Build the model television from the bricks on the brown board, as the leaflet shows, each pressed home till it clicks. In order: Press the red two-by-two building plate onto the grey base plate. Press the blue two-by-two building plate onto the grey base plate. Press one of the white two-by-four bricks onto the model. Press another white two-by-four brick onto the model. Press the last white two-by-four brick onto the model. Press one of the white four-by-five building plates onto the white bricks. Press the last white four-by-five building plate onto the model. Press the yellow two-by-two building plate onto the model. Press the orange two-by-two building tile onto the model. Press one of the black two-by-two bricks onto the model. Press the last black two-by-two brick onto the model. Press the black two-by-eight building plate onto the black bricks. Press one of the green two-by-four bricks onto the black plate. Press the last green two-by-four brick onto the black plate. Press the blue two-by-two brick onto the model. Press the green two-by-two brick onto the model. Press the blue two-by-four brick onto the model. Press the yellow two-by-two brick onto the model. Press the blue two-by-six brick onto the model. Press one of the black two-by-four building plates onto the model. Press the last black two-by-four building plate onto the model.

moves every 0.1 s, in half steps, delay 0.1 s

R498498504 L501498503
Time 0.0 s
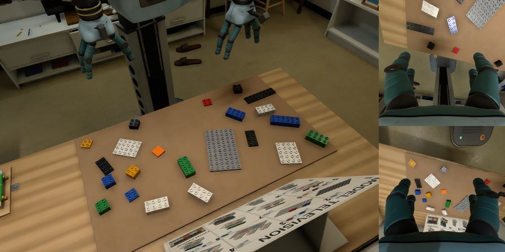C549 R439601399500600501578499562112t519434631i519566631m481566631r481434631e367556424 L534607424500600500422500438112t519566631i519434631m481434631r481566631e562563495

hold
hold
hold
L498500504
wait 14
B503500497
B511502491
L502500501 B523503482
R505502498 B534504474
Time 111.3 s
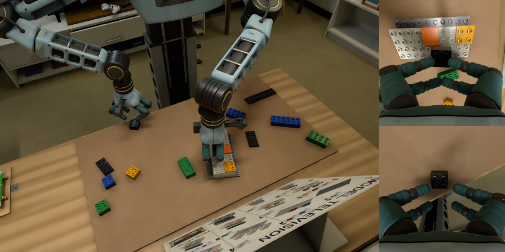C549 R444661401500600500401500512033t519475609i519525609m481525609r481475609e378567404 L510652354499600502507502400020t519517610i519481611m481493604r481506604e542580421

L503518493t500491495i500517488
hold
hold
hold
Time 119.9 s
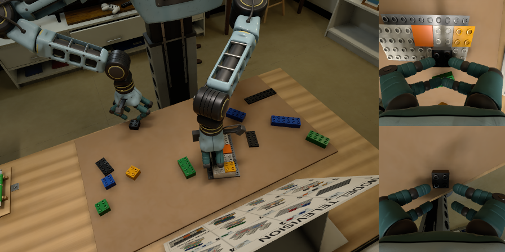C549 R445661401500600500401500511033t519475609i519525609m481525609r481475609e379567404 L510656353501600500509500400020t519518610i519482610m481493604r481506604e538579421

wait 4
L498500504
hold
L497498503
hold
hold
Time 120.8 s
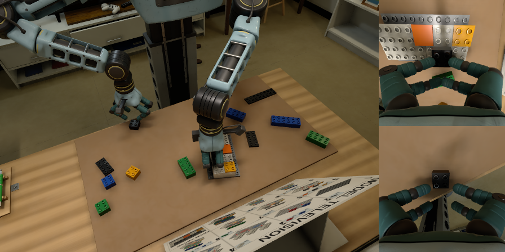C549 R445661401500600500401500511033t519475609i519525609m481525609r481475609e379567404 L509656353500600500509500400020t519518610i519482610m481493604r481506604e537579421

L500500504
L500502504
hold
hold
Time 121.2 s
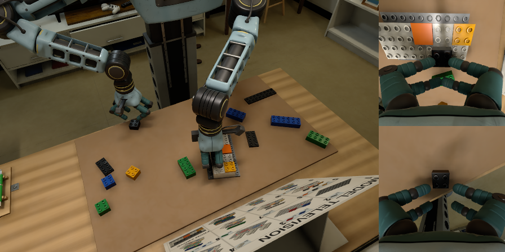C549 R445660401500600500401500511033t519475609i519525609m481525609r481475609e379567404 L509656353500600500509500400020t519518610i519482610m481493604r481506604e537579421

L502502505
hold
L503500508
hold
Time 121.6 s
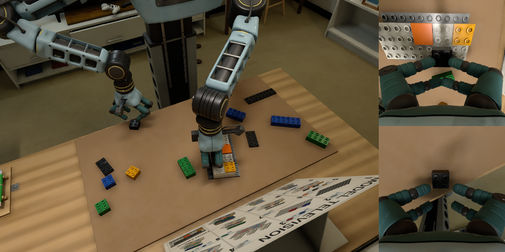C549 R445661401500600500401500511033t519475609i519525609m481525609r481475609e379567404 L509656353500600500509500400020t519518610i519482610m481493604r481506604e537579421

L505500509
L508498508
L507498505
L506500502
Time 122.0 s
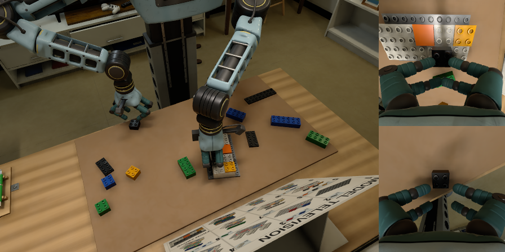C549 R445661401500600500401500511033t519475609i519525609m481525609r481475609e379567404 L510656354500600500508500400020t519518611i519482610m481493604r481506604e540579421

L501502503
L501502503
L501504503
hold
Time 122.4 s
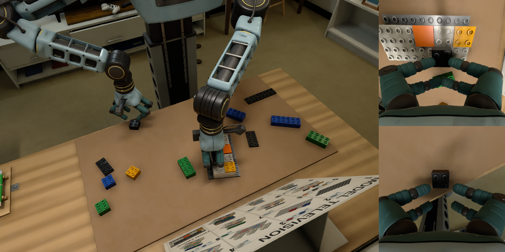C549 R445661401500600500401500511033t519475609i519525609m481525609r481475609e379567404 L510656354500600500509500400020t519517610i519482610m481493604r481506604e539579421

hold
hold
L504500502
L503500499
hold
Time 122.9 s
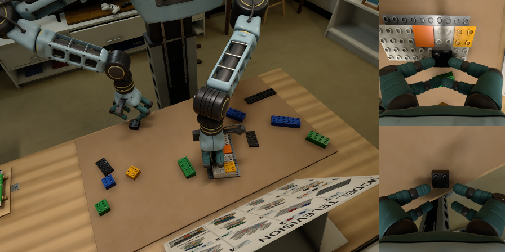C549 R445661401500600500401500511033t519475609i519525609m481525609r481475609e379567404 L510656354500600501509500400020t519517610i519482610m481493604r481506604e538579421

hold
L503502503
hold
hold
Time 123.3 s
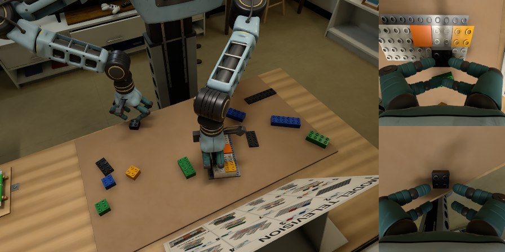C549 R445661401500600500401500511033t519475609i519525609m481525609r481475609e379567404 L510656353500600501509501400020t519518610i519482610m481493604r481506604e537579421

hold
L503502503
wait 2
L502504505500500500500
hold
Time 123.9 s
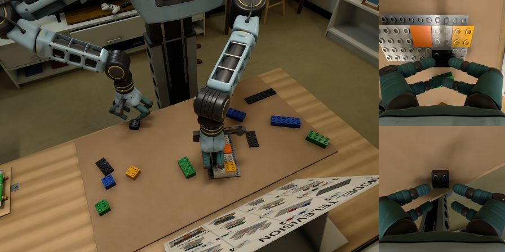C549 R445661401500600500401500511033t519475609i519525609m481525609r481475609e379567404 L510656353501600501508500400020t519518610i519482610m481493604r481506604e537579421

hold
Lt500490493i500515490m500502499r500498499
hold
hold
hold
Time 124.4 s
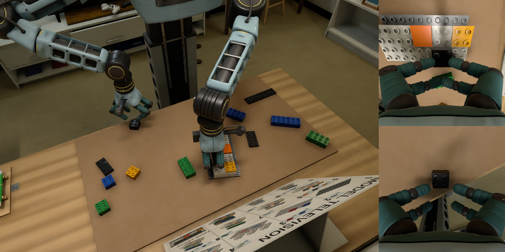C549 R445661401500600500401500511033t519475609i519525609m481525609r481475609e379567404 L510656353501600501508501400020t519518610i519482610m481493604r481506604e537579421

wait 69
L503502503t500493496i500510494m500501499r500499499
L503500503t500499499i500502499m500501500r500499500
Lt500502500i500498500m500498500r500502500
L502498505t500504500i500496500m500496500r500504500
L502492505t500508500i500492500m500488501r500512501
L502486505t500509501i500492501m500486503r500515503
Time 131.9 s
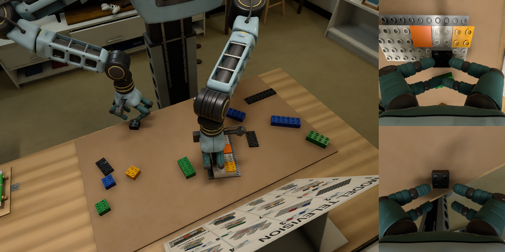C549 R445661401500600500401500511033t519475609i519525609m481525609r481475609e379567404 L510656353500600501509501400024t519520610i519480610m481491604r481508604e538579421

L505482504t500504500i500496500m500488504r500513504
L511480505i500499500m500492504r500509504
L519486506t500499499
L525492507m500497501r500503501
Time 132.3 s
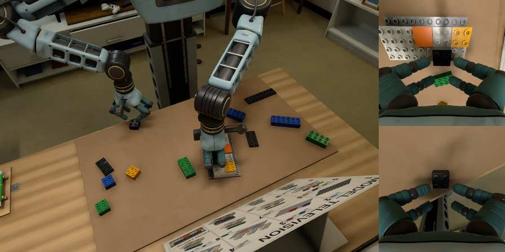C549 R445661401500600500401500511033t519475609i519525609m481525609r481475609e379567404 L511654353500600501509501400035t519526610i519474610m481478608r481521608e541578421

L529498508m500498501
L529500508r500501500
L529500508
L530500506
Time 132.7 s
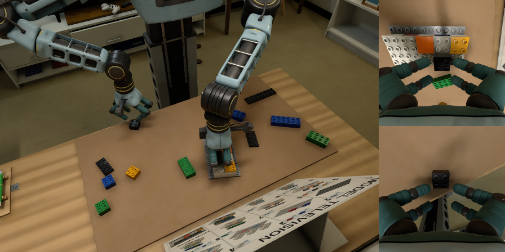C549 R445661401500600500401500511033t519475609i519525609m481525609r481475609e379567404 L515653354500600501508501400034t519525609i519475610m481476609r481524609e547578421

L525500507
L520500504
L514500504
hold
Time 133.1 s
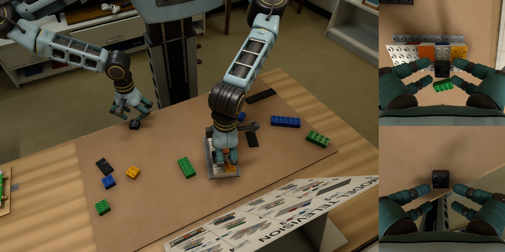C549 R445661401500600500401500511033t519475609i519525609m481525609r481475609e379567404 L519653354500600501509501400034t519525609i519475610m481475609r481524609e551579421

hold
hold
Lt500495500i500504499m500505500r500495500
L500498504
Lt500495500i500504499m500505500r500495500
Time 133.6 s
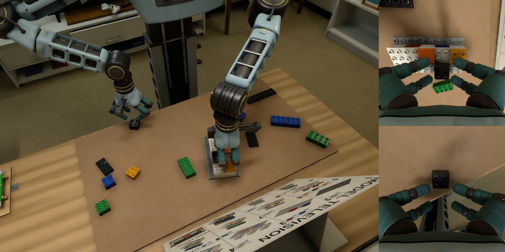C549 R445661401500600500401500511033t519475609i519525609m481525609r481475609e379567404 L520654354500600501509501400031t519523609i519476610m481477609r481523609e551579421

Lt500495500i500505500m500505500r500495500
Lt500495500i500505500m500505500r500495500
Lt500495500i500505500m500505500r500495500
Lt500495500i500505500m500505500r500495500
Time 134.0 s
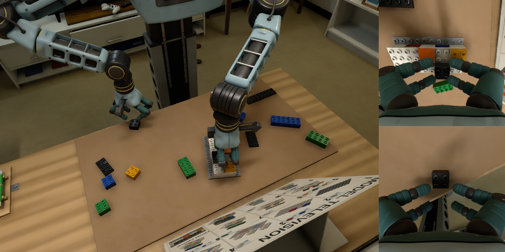C549 R445661401500600500401500511033t519475609i519525609m481525609r481475609e379567404 L520654354500600501509501400019t519517609i519481609m481483609r481517609e552579421

Lt500495500i500505500m500505500r500495500
L501500503497500501500t500495500i500505500m500505500r500495500
L501504503t500495500i500505500m500505500r500495500
L501508503t500495500i500505500m500505500r500495500
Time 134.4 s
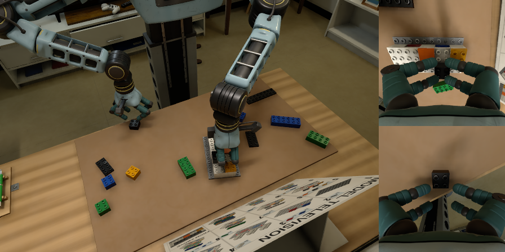C549 R445661401500600500401500511033t519475609i519525609m481525609r481475609e379567404 L520654354500600500509500400009t519511609i519486609m481488609r481512609e552579421

L501512503t500495500i500505500m500505500r500495500
L500512504t500496500i500505500m500505500r500495500
L500512504t500497500i500505500m500504500
L500514504t500499499i500501499m500501500r500499500
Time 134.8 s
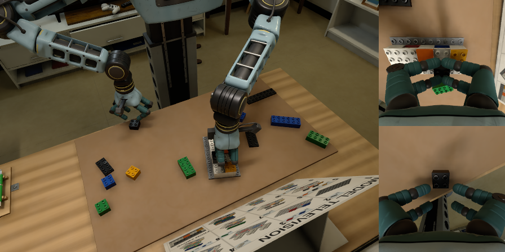C549 R445661401500600500401500511033t519475609i519525609m481525609r481475609e379567404 L520655354500600500508500400000t519506609i519492609m481494609r481506609e551579421

L501518503t500498498i500502498m500502499r500498499
L501520503i500502498
L501520503i500503498
L503522503t500498499m500501500r500499500
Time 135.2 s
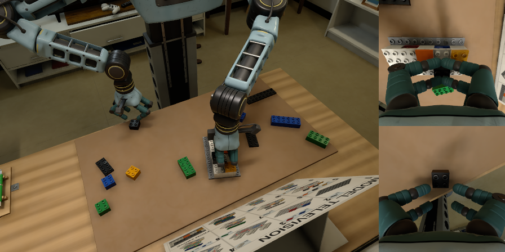C549 R445661401500600500401500511033t519475609i519525609m481525609r481475609e379567404 L520656354499600499509499400000t519505609i519492609m481494607r481506607e550580421

L503524503
L503526503m500500502r500500502
L502528505
L502532505t500499499i500502499m500499504r500501504
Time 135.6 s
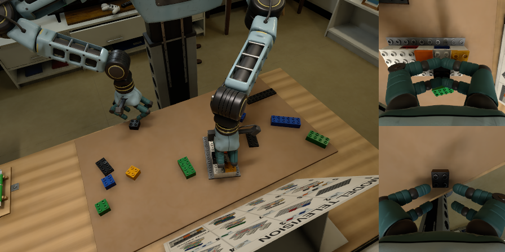C549 R445661401500600500401500511033t519475609i519525609m481525609r481475609e379567404 L520657354499600499508499400000t519505609i519492609m481494604r481506604e549580421

L502534505
L503502499500500500500m500498505r500502505
hold
L503500499m500497506r500503506
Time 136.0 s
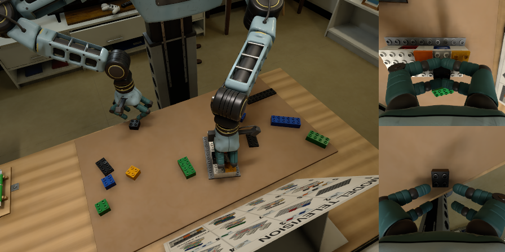C549 R445661401500600500401500511033t519475609i519525609m481525609r481475609e379567404 L519657354498600499509499400000t519505609i519492609m481494603r481506603e550581421

hold
hold
Lt500499499
Li500501498
R502506501 Lm500498503
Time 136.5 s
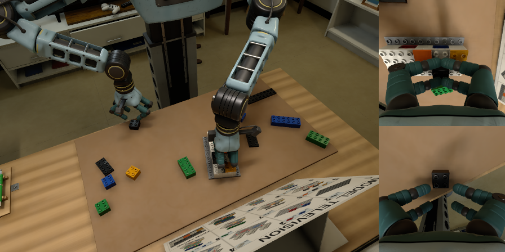C549 R445660401500600500401500511033t519475609i519525609m481525609r481475609e379567404 L519657353498600499508499400000t519505609i519492609m481493605r481506604e550580421

R502514501
R504520500
R504522502
R504520502500502500500 Li500502499
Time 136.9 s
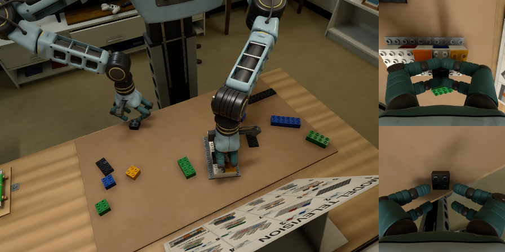C549 R445663401500600500401500511033t519475609i519525609m481525609r481475609e380569403 L519657353498600499508499400000t519505609i519492608m481493605r481506604e550580421

R502514501 Lr500504503
R502508501
hold
hold
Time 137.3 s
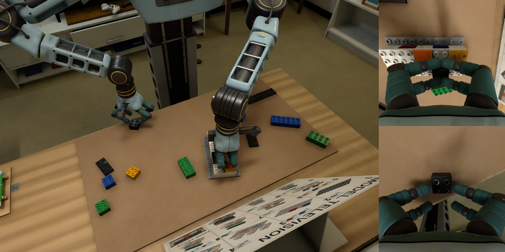C549 R446665401500600500401500512033t519475609i519525609m481525609r481475609e380570402 L519657353498600499508499400000t519505609i519492608m481493605r481506604e550580421

hold
L501496503
L501490503
L501488503r500502503
Lm500500501r500500502
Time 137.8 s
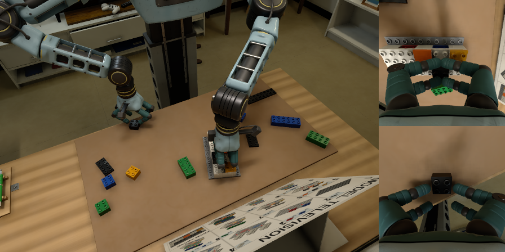C549 R446665401500600500401500512033t519475609i519525609m481525609r481475609e381570402 L519656353498600499508499400000t519505609i519492608m481492606r481508605e551580421

Lm500501500r500498501
Lm500502500
Lm500502500r500498500
Lm500502500r500498500
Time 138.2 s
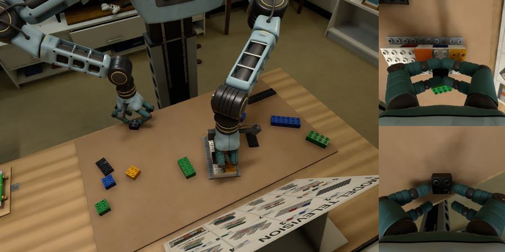C549 R446665401500600500401500512033t519475609i519525609m481525609r481475609e380570402 L519655353498600499509499400000t519505609i519492608m481493608r481507608e551580421

Lm500502500r500498500
Rt500506500i500494500m500494500r500506500 L502496505
R502502501t500505500i500496500m500496500r500504500 L504484511t500505500i500497500m500497501r500503501
Rt500504499i500495498m500495498r500506498 L509472519500498500500t500514501i500489501m500488501r500512501
R502502501t500505500i500495500m500495500r500505500 L525470543500494500500t500517501i500483501m500482501r500518501
Rt500500501i500500501 L541476572500490500500t500516501m500484501
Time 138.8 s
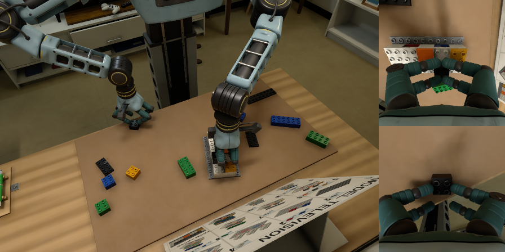C549 R446665401500600500401500512025t519480609i519521609m481521609r481479609e381570402 L520654354499600499509499400004t519510609i519489609m481490609r481510609e554579421

Rt500499501i500501501m500496501r500504501 L558490608502486501500t500509500
Rm500496501r500504501 L569502632502484501500
Rt500501500i500499500m500499500r500501500 L576510646502482501500i500499500m500499500
Rt500504498i500495498m500497498r500503498 L579514654504480500500
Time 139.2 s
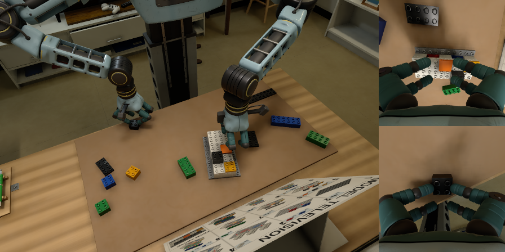C549 R446666400500600500401500512025t519480609i519521609m481515609r481485609e381570402 L530651371499600498516498401034t519525610i519475609m481475610r481525609e581578431

R499492502 L578514656504480500500
R502480501i500495498m500497498 L578514656504480500500
R514462493502498501500t500503499i500495498r500502499 L578516656504480500500
R532450486m500498499r500502499 L579516654504480500500
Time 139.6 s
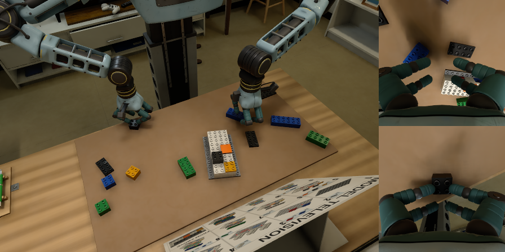C549 R446664400500600500401500512020t519482608i519519608m481513607r481487607e380569402 L541654392499600498526498403034t519525609i519475609m481475610r481525609e595578444

R565448476500494500500t500504498i500494497m500497498r500503498 L578516652504480500500
R596454470499490502500t500505498i500493497 L573516643503480499500
R622466459499488502500i500492496m500497499r500503499 L564518624503484499500
R638478453500488500500 L553520604503486499500
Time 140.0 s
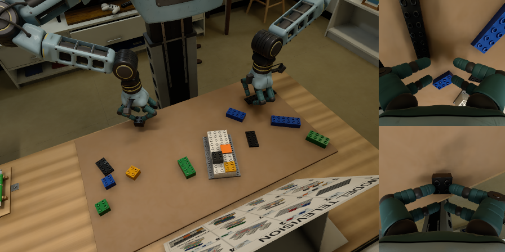C549 R454657397500600500400500510020t519482608i519519609m481511606r481489606e384571397 L554656415500600499537499407034t519525609i519475609m481475610r481525609e608576465

R646484450498488499500t500506497i500490494m500497499r500503499e625538417 L536522572
R649486449499488497500t500507496i500489493m500497498r500503498 L521522546
R649486449499488497500
R647488448499488497500t500508495i500487492m500497498r500503498 L504508511
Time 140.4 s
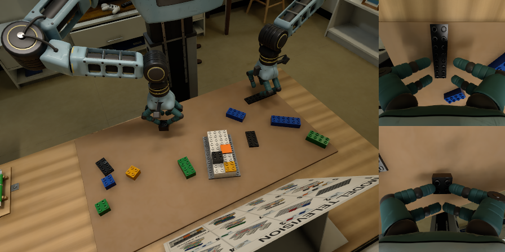C549 R480654387499600500400499502020t519483609i519519609m481508605r481492605e409579381 L562660429500600500542500409034t519525609i519475609m481475610r481525609e611574479

R640490449499488497500 L502502505500498500500
R632492453499488497500
R612498459499490497500t500509495i500486491m500497499r500503499 L499500502
R590502469499492497500
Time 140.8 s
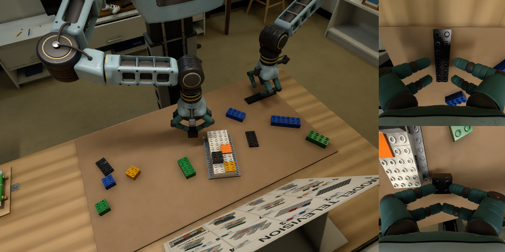C549 R503652378499600501400499495020t519483609i519519609m481506604r481493604e430582376 L563661430500600500543500410034t519525609i519475609m481475610r481525609e612574480

R557510479
R532514488496496498500
hold
hold
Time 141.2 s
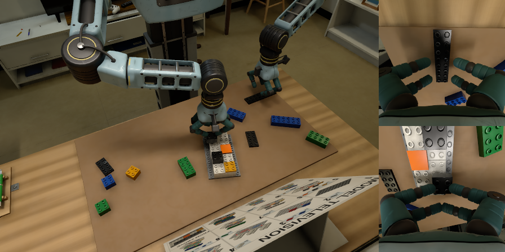C549 R512653375500600501400500492020t519483609i519519609m481506604r481494604e437582376 L563661430500600500543500410034t519525609i519475609m481475610r481525609e611574480

hold
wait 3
R497500501
R496500500 L496500498
hold
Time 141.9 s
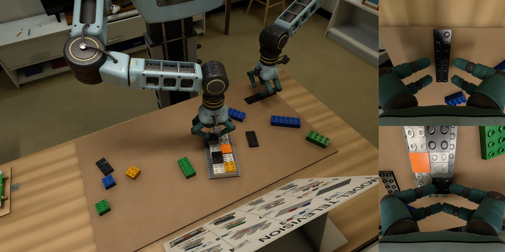C549 R513654374500600499400500491020t519483609i519519609m481506604r481494604e437583376 L563661430500600500543500410034t519525609i519475609m481475610r481525609e611574480

L496500498
hold
hold
hold
R501500503501500503500 L497502501
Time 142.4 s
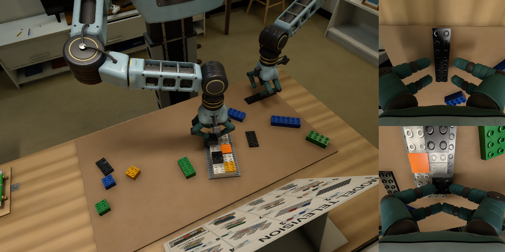C549 R512654374500600499400500491020t519483609i519519609m481506604r481494604e437583376 L562661429500600500543500410034t519525609i519475609m481475610r481525609e611575479

R506502502503498503500 L497506501
R507504503502498505500 L497510501
R506506502 L499512502
L499512502
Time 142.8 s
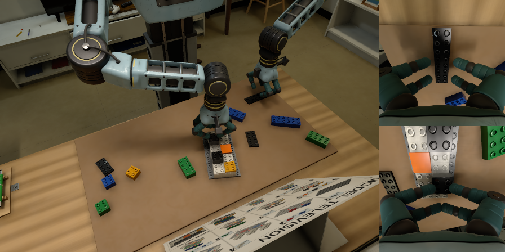C549 R513655374498600501400498491020t519483609i519519609m481506604r481494604e440583376 L562662429500600500543500410034t519525609i519475609m481475610r481525609e611575479

R499504502 L497512501
R497506501 L497512501
R498508499 L497512501
R498508499 L497512501
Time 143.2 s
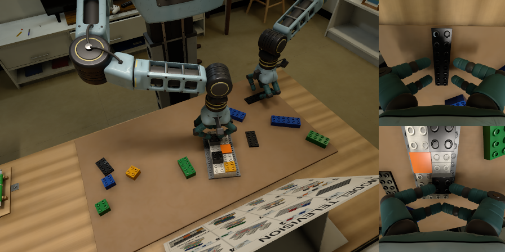C549 R514656374497600501400497491020t519483609i519519609m481506604r481494604e440583376 L562664429500600500543500410034t519525609i519475609m481475610r481525609e611576478

R497510501 L497512501
R497514501 L497514501
R497518501 L500514500
R497520501 L500512500
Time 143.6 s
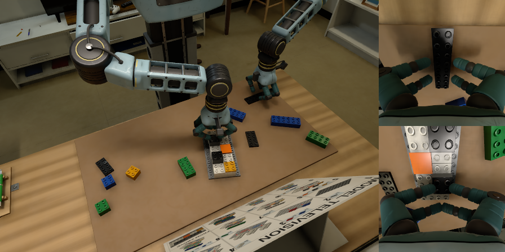C549 R514657374497600500400497491020t519483609i519519609m481506604r481494604e440584377 L562667429500600500543500410034t519525609i519475609m481475610r481525609e610577478

R497520501 L498510499e500500491
R497524501 L497508501
R497526501 L498504499
R496530500
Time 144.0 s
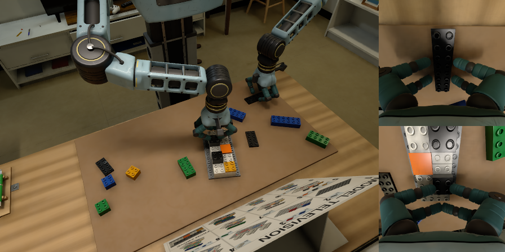C549 R514657374498600499400498491020t519484607i519520608m481506604r481494604e441584377 L562668430500600500543500410034t519525609i519475609m481475610r481525609e610577477

R496532500
R496536500
R496540500506500501500
R499502497500500500500
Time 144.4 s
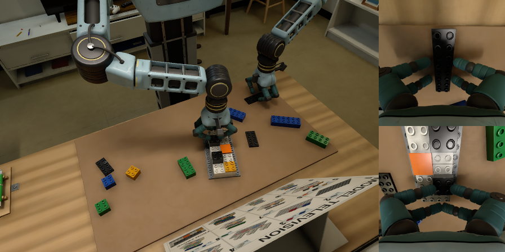C549 R514658374498600498400498491020t519484607i519520607m481506604r481494604e441584377 L562668430500600499543499410034t519525609i519475609m481475610r481525609e610577476

hold
R500504496
R500504496
hold
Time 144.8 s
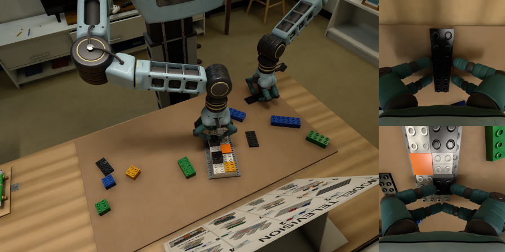C549 R514657374498600497400498491020t519484608i519520608m481506604r481494604e441584377 L562668430500600500543500410034t519525609i519475609m481475610r481525609e610577477

hold
Rt500506497i500489495m500498499 L500502500t500493500i500507500m500507500r500493500
R502504496t500502499i500497499m500499500r500501500 Lt500488500i500512500m500511500r500488500
Rt500499500i500501500m500501500r500499500 Lm500511500
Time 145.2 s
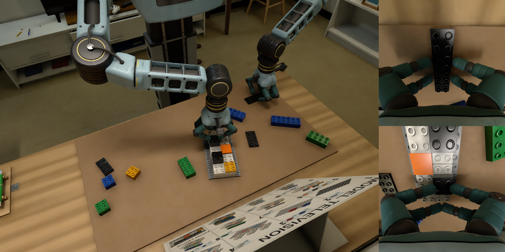C549 R514657374498600497400498491020t519484608i519520608m481506605r481494605e441584377 L562668430500600500543500410024t519520610i519480610m481480610r481520609e610577477

R499500497t500496500i500503500m500503500r500496500 Lt500498498i500504497m500504497r500496497
R499494497t500494500i500505501m500507500r500493500 Lt500497497i500506496m500506496r500495496
R497486501t500489503i500510506m500516503r500484503 Lt500496496i500507495r500494495
R485472513501500498500t500493502i500507505m500516504r500485504 Lm500507496
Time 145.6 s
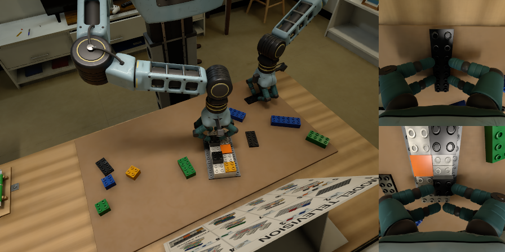C549 R514657373498600498400498491030t519478608i519525609m481513606r481487606e441584376 L562668429500600500543500410020t519518609i519482609m481482609r481518609e610577477

R467464525t500496502i500502502m500513504r500488504 Li500508496r500493496
R442464543i500498499m500507503r500493503 L500492500t500495497m500508496r500492496
R422468560i500498498 L497482497500502500500i500509495m500509495r500492495
R403474573503500499500 L486470481500514500500
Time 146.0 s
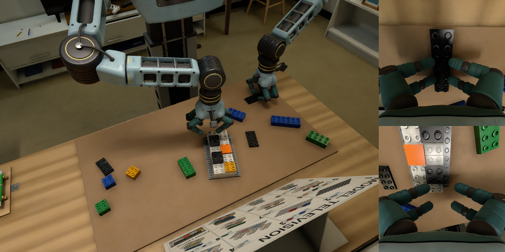C549 R507651379499600498400499491036t519474610i519526611m481525610r481475610e432582376 L562667429500600500543500410020t519518609i519482609m481482609r481518609e611577477

R392480582 L471460461500532500500t500494496i500510494m500510494r500491495
R387484584 L453458434500554500500t500493496i500511493m500511493r500490494
R391488581504500502500m500501500 L437460409500572500500
R404494572504500502500 L425464391500588500500t500492495i500512492m500512492r500489493
